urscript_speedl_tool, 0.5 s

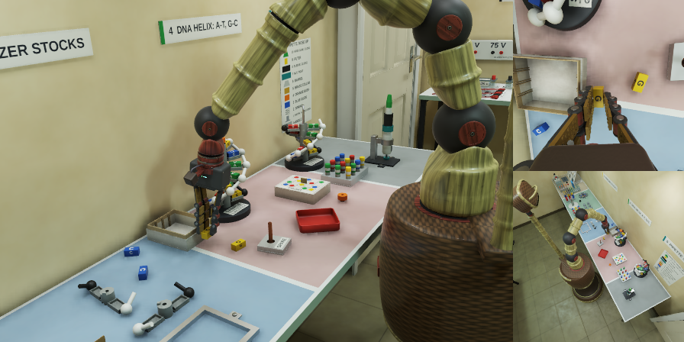R -154 543 1057, -13 99 6, 89 14 -44, 18. Base. Camera 603, -2 35 94, 100 5 0

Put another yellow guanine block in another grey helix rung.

speedl(in_tool([-0.115, 0.010, -0.107, -0.01, -0.21, -1.49]), a=5)
rq_move(232)
set_base([0.000, 0.000, 0.000])
